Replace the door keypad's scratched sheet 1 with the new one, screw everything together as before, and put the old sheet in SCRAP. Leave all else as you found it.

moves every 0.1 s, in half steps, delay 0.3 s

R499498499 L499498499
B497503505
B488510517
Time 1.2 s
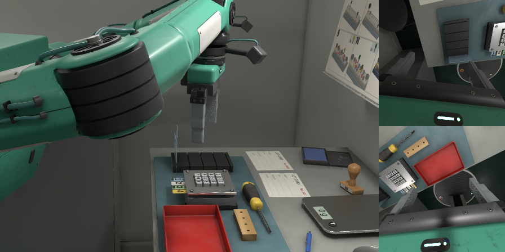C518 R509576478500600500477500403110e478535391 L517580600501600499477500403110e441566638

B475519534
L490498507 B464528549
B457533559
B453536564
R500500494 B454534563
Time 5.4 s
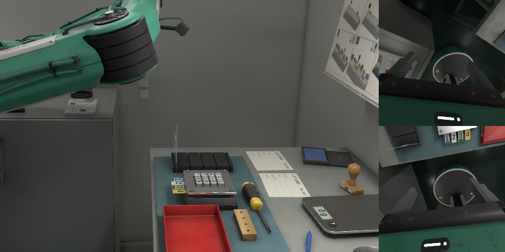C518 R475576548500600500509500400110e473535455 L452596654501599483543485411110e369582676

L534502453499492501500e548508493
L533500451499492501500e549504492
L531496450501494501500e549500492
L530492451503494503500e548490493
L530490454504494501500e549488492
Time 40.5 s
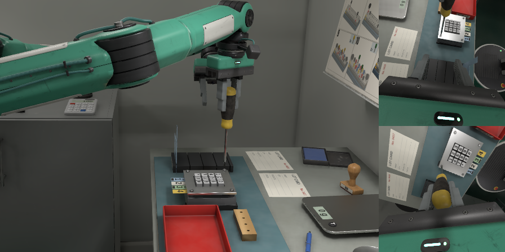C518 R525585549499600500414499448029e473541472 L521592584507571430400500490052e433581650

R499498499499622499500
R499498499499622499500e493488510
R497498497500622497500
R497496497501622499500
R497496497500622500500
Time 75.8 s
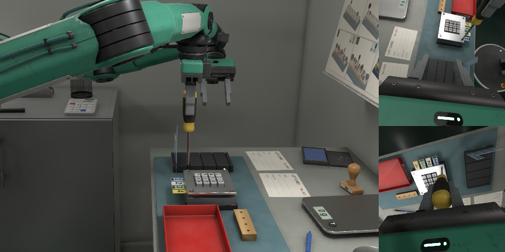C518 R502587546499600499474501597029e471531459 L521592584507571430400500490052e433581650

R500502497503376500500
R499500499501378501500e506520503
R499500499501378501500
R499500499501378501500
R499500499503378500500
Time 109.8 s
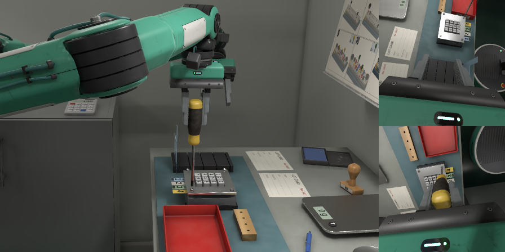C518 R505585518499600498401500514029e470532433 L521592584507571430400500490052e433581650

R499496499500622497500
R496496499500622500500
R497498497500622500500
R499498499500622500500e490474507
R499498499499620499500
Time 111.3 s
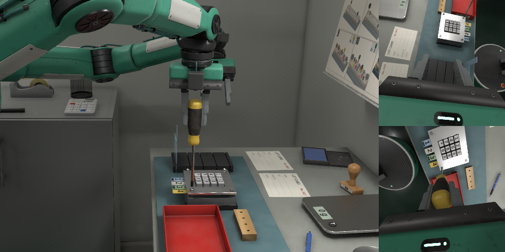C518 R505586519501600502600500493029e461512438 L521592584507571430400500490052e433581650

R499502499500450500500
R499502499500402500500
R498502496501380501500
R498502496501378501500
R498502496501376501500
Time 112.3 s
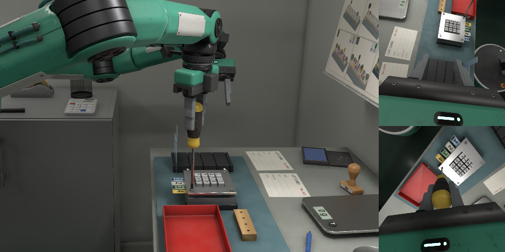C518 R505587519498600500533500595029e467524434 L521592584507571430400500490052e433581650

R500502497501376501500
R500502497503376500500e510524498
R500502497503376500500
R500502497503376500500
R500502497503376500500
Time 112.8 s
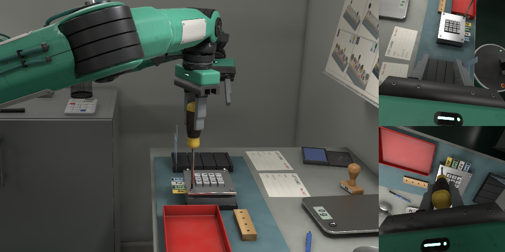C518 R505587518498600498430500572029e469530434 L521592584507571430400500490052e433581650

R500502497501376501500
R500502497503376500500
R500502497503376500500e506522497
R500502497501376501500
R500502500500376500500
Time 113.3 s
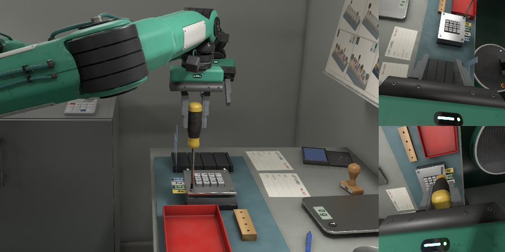C518 R505587518500600497405500470029e471537433 L521592584507571430400500490052e433581650

R499502499501376501500
R500500497503384500500e504518496
R500492497503424500500
R499484499500478500500
R499484499499542499500
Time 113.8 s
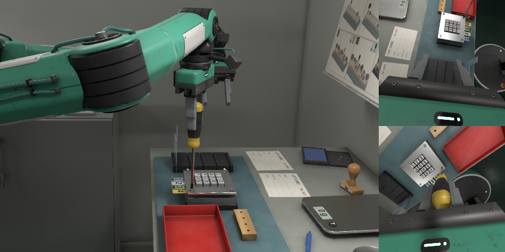C518 R505587518502600499483499401029e472541432 L521592584507571430400500490052e433581650

R497492497499592499500
R497498497501616499500
R497496497501622499500
R497498497500622500500e496480507
R497498500500622500500
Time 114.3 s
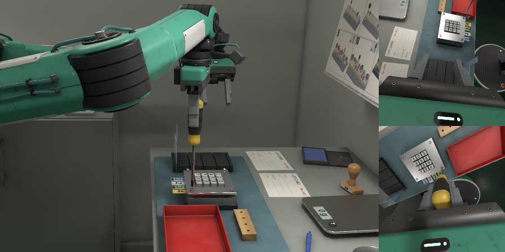C518 R505585518502600498463499407029e472538432 L521592584507571430400500490052e433581650

R497496500500622497500
R497498497499622499500
R497498497499622499500e494480506
R499498499501622499500
R497496497500622497500
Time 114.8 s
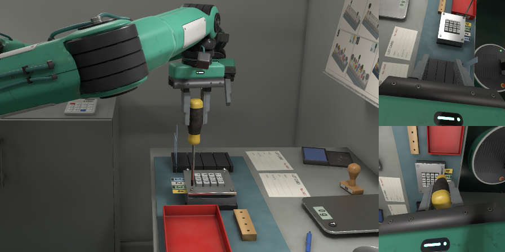C518 R505585518500600498400500492029e470533433 L521592584507571430400500490052e433581650

R497498497500622500500e492478506
R499498499500622500500
R499498499500622500500
R499496499499622499500
R499496499499622499500
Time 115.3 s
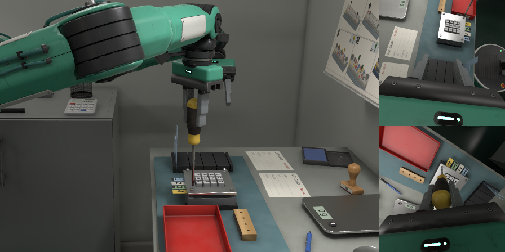C518 R505585518499600499439500579029e469528434 L521592584507571430400500490052e433581650

R497498500499622499500e489470509
R496498499500622500500
R499498499500620497500
R499498499499622499500
R499498499500622500500e482466519
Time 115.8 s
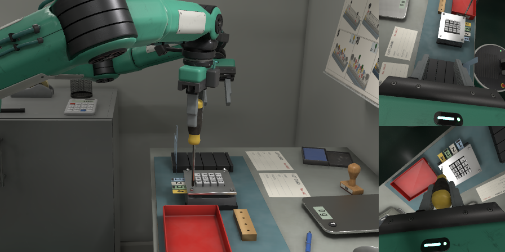C518 R505585519499600501553500585029e465519435 L521592584507571430400500490052e433581650

R499498499500614500500
R497506497501572499500
R497512497500528500500
R498512496
R500504497500500500500
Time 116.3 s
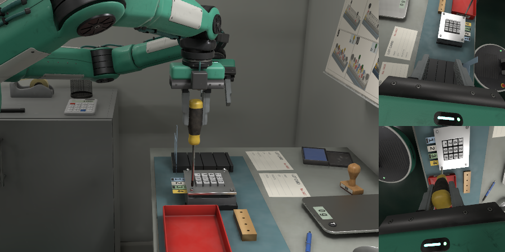C518 R505585519500600502600500505029e461512438 L521592584507571430400500490052e433581650

hold
hold
R499502499500452500500
R499502499500402500500
R497502497501380501500
R498502496501378501500
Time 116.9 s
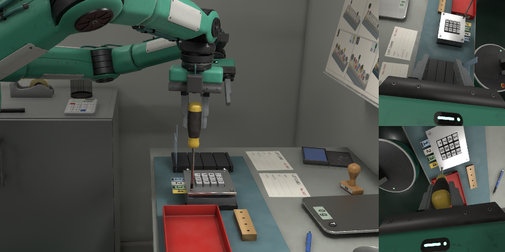C518 R505587519500600501600500495029e461513438 L521592584507571430400500490052e433581650

R498502496503378500500
R498502496503378500500e517534494
R500502497501376501500
R499502499500376500500
R499502499501378499500
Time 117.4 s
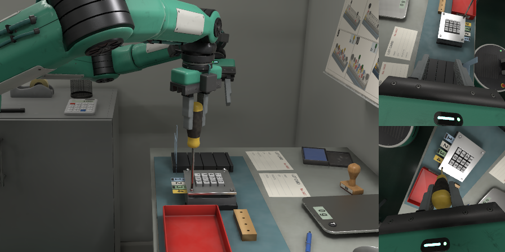C518 R505587519498600501562500578029e465521435 L521592584507571430400500490052e433581650

R498502496503378500500
R498502496503378500500e511528497
R500502497501376501500
R500502497501376501500
R500502497501378501500
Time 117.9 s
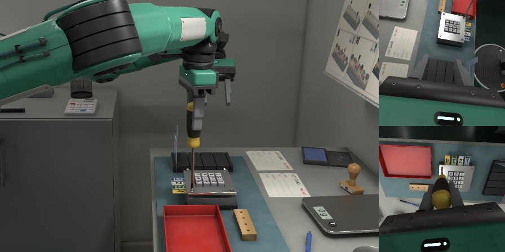C518 R505587518498600499450500587029e469529434 L521592584507571430400500490052e433581650

R500502497503378500500e507524496
R500502497503378500500
R499502499503378500500
R499502499501378499500
R499502499500376500500
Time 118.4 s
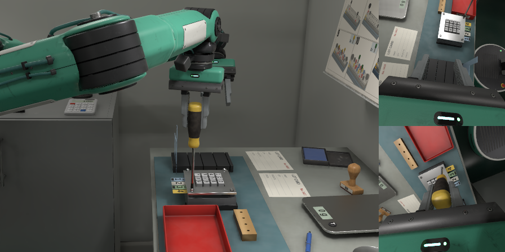C518 R505587518500600498400500495029e471534433 L521592584507571430400500490052e433581650

R499502499501384501500e504518498
R500502497501426501500
hold
R499502499500494500500
hold
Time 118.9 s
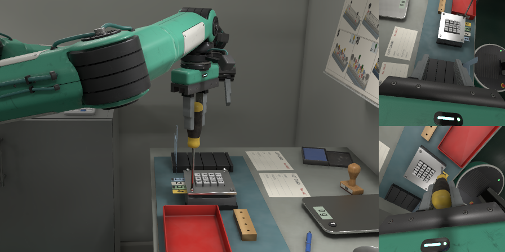C518 R505587518502600499453500412029e472539432 L521592584507571430400500490052e433581650

R499500499
R499490499
R500480497501506499500
R500480497501548499500
R500488497500594500500
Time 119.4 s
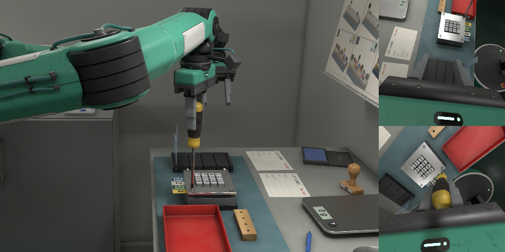C518 R505587518502600498458499409029e472539432 L521592584507571430400500490052e433581650

R507494498500618500500
R513496498499622499500
R516496498499622499500e496480513
R520494500500622497500e496478516
R524492501500622497500e496482516
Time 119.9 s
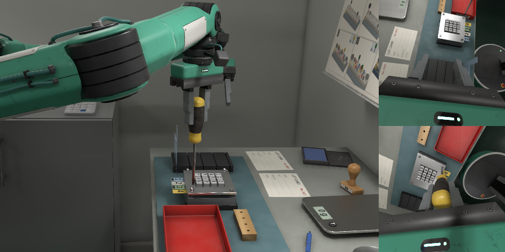C518 R507584518501600498411500455029e471535434 L521592584507571430400500490052e433581650

R525494499501622499500e499486521
R528496499500622500500
R531496499499622499500
R530496501500622497500
R531496502500622497500
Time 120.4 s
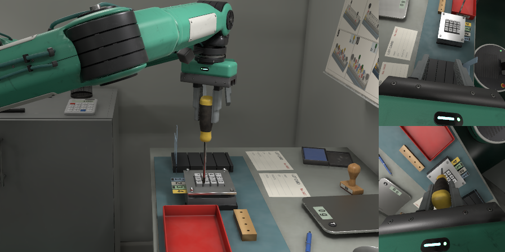C518 R513583519499600498420500559029e470530438 L521592584507571430400500490052e433581650

R530498501501622499500
R528500499499622499500e499488527
R525502499499622499500e496484527
R523502499499622499500
R518500501501622499500
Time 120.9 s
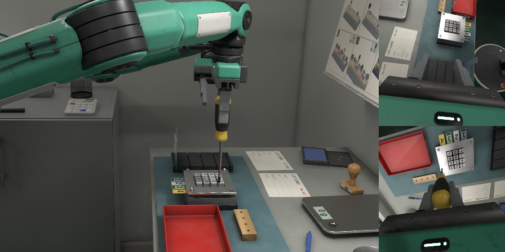C518 R522583519498600501517500599029e469527443 L521592584507571430400500490052e433581650

R514498500501622499500
R510500496501622499500
R506500497499614499500
R501498499500574500500
R499496499500530500500
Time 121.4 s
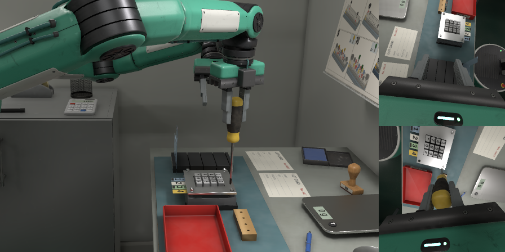C518 R527584520500600502596500529029e468522447 L521592584507571430400500490052e433581650

hold
R497498497
hold
R499508501
R499516504
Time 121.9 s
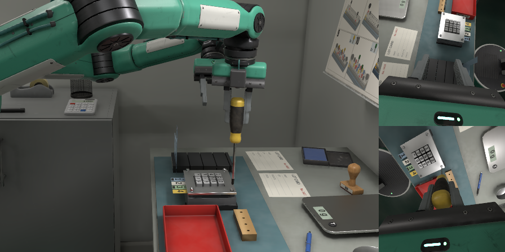C518 R528584520501600502599500485029e467520448 L521592584507571430400500490052e433581650

R499520501
R499514499500492500500
R497506497500452500500
R497502497500406500500e508522500
R497502497500382500500
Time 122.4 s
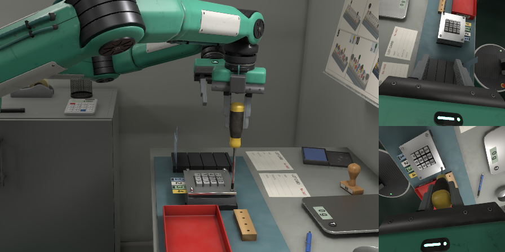C518 R528588521500600502599500487029e468522449 L521592584507571430400500490052e433581650

R498502496500378500500
R498502496501378501500
R498502496501378501500
R498502496500378500500
R497502497500378500500
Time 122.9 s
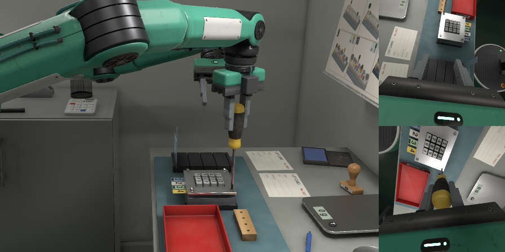C518 R528588521499600501574500567029e470526448 L521592584507571430400500490052e433581650

R498502496500376500500e507518504
R498502496501376499500
R500502497501378499500
R500502497500378500500
R500502497500378500500
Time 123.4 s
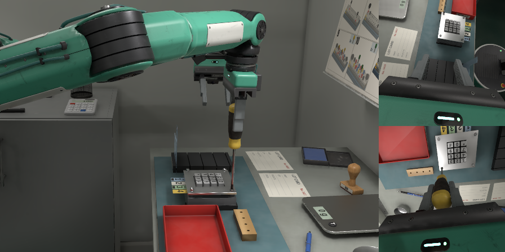C518 R528588520498600499463500593029e472532447 L521592584507571430400500490052e433581650

R500502497501378499500
R500502497503378500500
R500502497503376500500e504514498
R500502497501376499500
R499502499501378499500
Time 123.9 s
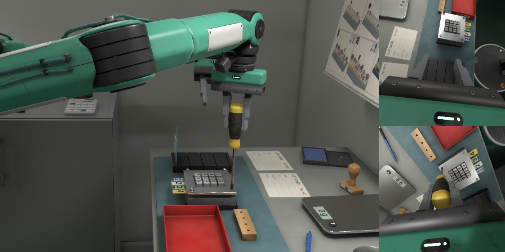C518 R528587520500600498402500520029e473536446 L521592584507571430400500490052e433581650

R501502499500378500500
R501502499500378500500
R500502497500376500500
R499502499501386499500
R499502499500426500500
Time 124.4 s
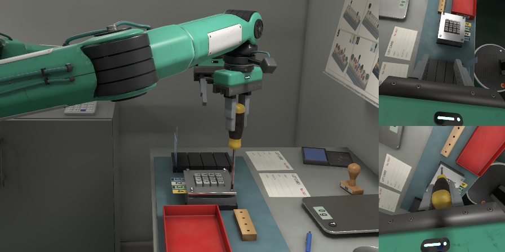C518 R528587520501600498447499415029e474540445 L521592584507571430400500490052e433581650

R499502499500470500500
hold
hold
R497492497
R497484497501508499500
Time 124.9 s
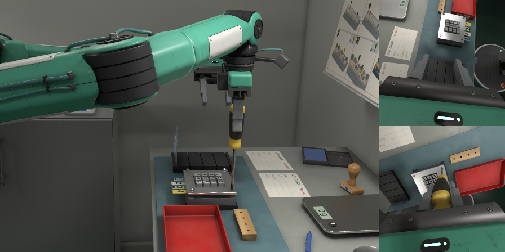C518 R528587520502600499499499400029e474542444 L521592584507571430400500490052e433581650

R497484497501550499500e499484510
R497492497500594500500
R499496499500616500500
R499498499499620499500
R497498497499622499500
R496498499501622499500
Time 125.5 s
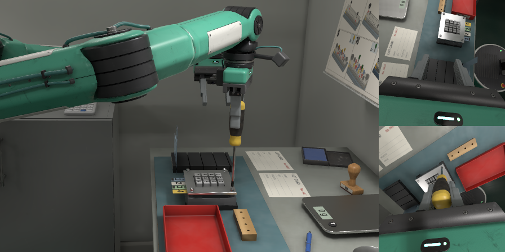C518 R528586520502600499456500410029e474539445 L521592584507571430400500490052e433581650

R497496497501622499500e497488509
R497498497500622500500
R496496499499622499500
R497498497499622499500
R497498497500622497500
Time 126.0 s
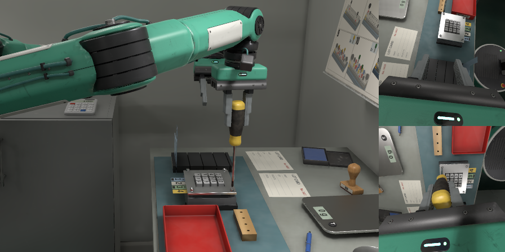C518 R528586520500600498401500488029e473536446 L521592584507571430400500490052e433581650

R499498499501622499500e496486507
R499496499501622499500
R499496499500622500500
R496498499500622500500
R499498499499622499500
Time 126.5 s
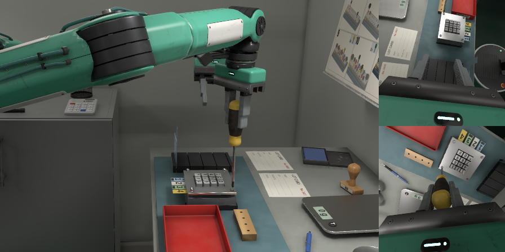C518 R528586520498600499454500589029e472531447 L521592584507571430400500490052e433581650

R499498499499620499500
R499498499500620500500e493482510
R497496500500622500500
R497496497499622499500
R497498497499622499500
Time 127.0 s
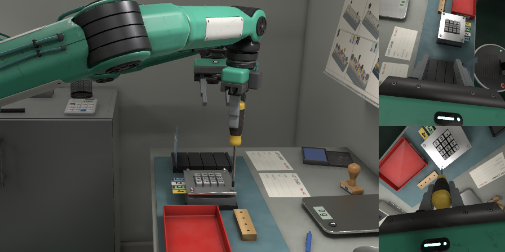C518 R528586521499600501558500582029e470527447 L521592584507571430400500490052e433581650

R497500497501614499500
R499508499501574499500
R500512497
R497510497
R497504497500500500500
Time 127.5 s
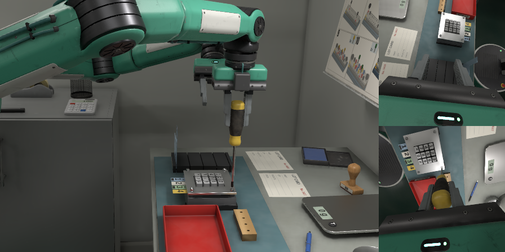C518 R528586521501600502600499491029e468521449 L521592584507571430400500490052e433581650

hold
hold
R499502499500450500500
R499502499501402501500
R497502497501378501500e513528498
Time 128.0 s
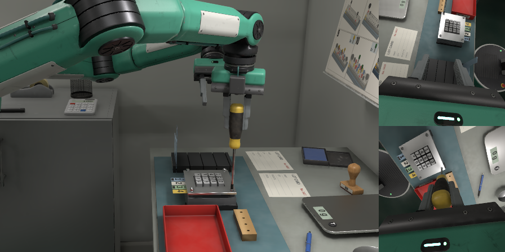C518 R528587521501600502599499485029e468522449 L521592584507571430400500490052e433581650

R498502496501376501500
R497502497501376501500
R497502497500376500500
R497502497500376500500
R498502496501376501500
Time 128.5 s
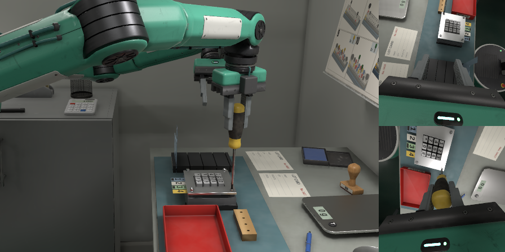C518 R528587521499600501574500567029e470528448 L521592584507571430400500490052e433581650

R498502496501376501500
R498502496503376500500e507518501
R500502497503376500500
R500502497500376500500
R500502497500376500500
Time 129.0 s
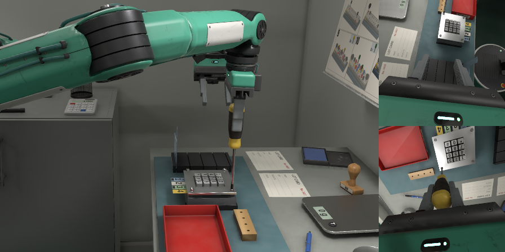C518 R528587520498600499474500597029e472532447 L521592584507571430400500490052e433581650

R500502497503376500500
R500502497503376500500
R500502497503376500500
R499502499503376500500e506514500
R499502499503376500500
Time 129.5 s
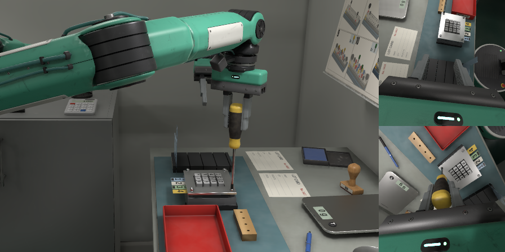C518 R528587520499600497402500521029e473537446 L521592584507571430400500490052e433581650

R499502499501376501500
R500502500501376501500
R499502499501376501500
R499500499501384501500
R499492499503424500500
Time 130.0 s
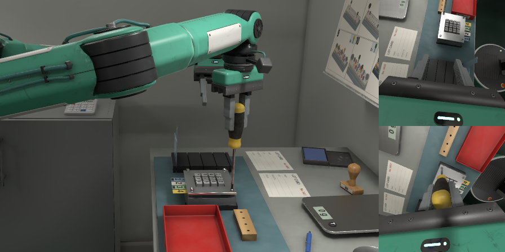C518 R528587520502600498437499422029e474539445 L521592584507571430400500490052e433581650

R499484499501476499500
R499484499501542499500
R497492497500594500500e497486511
R497498497500616500500e497486511
R497498497500620500500
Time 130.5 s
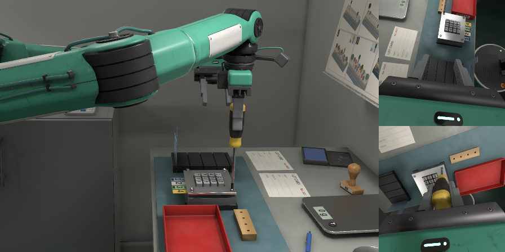C518 R528586520503600500497500400029e474541444 L521592584507571430400500490052e433581650

R497496497501622499500
R497496497500622497500
R497498497499622499500
R497498497500622500500e498488514
R496498499500622500500
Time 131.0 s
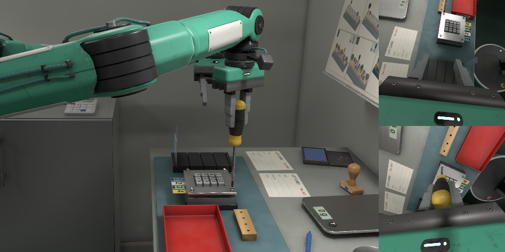C518 R528585520501600498416500446029e473537445 L521592584507571430400500490052e433581650

R497496497500622497500
R497498497500622497500
R499498499501622499500
R499498499500622500500
R499496499500622500500e496484510
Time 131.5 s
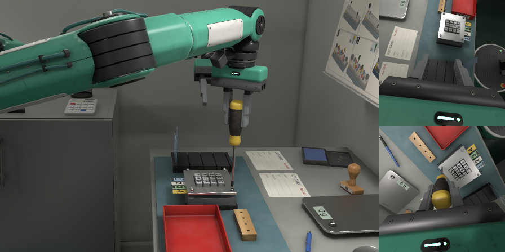C518 R528585520499600498414500551029e472534447 L521592584507571430400500490052e433581650

R497496497499622499500
R496498499499622499500
R497498500500622500500
R499498499500622500500
R499496499501622499500e492478509
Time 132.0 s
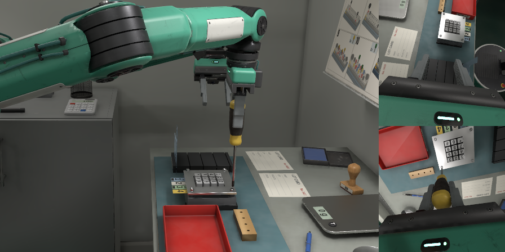C518 R528585520498600500518500598029e471529447 L521592584507571430400500490052e433581650

R497498497499622499500
R497498497499620499500
R499500499500612500500
R500506497501574499500
R498512496
